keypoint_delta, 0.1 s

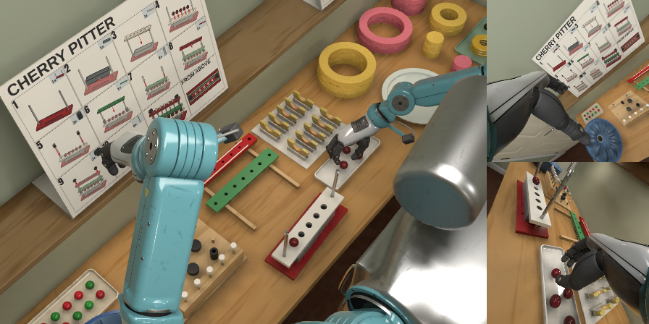R 264 1331 960, -7 100 -2, -98 -7 -18, 29, tips 15 25 124, 24 69 126, 6 69 126. L -140 766 502, 0 100 0, 76 0 -65, 96, tips 15 12 123, 21 -106 124, 4 -106 125. Base. Camera 1383, 0 82 58, 100 0 0

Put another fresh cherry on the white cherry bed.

R500504499504500502495500500t500499500i500500500 B500500500
